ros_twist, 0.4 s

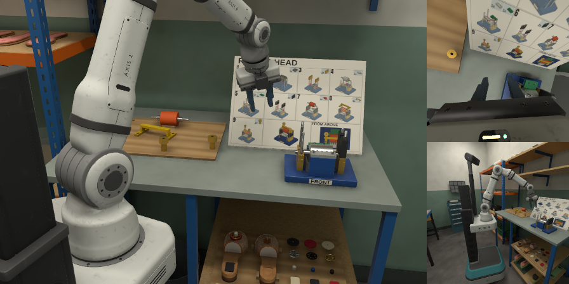R 590 -150 179, 32 -5 -95, 55 -81 23, 42. Base. Camera -446 -480 547, 83 38 -41, 42 -91 1

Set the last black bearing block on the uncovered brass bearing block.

twist: {linear: {x: -0.006, y: 0.232, z: -0.016}, angular: {x: -0.06, y: 0.00, z: 0.32}}
gripper: {position: 0.042}
cmd_vel: {linear: {x: 0.000, y: 0.000}, angular: {z: 0.000}}
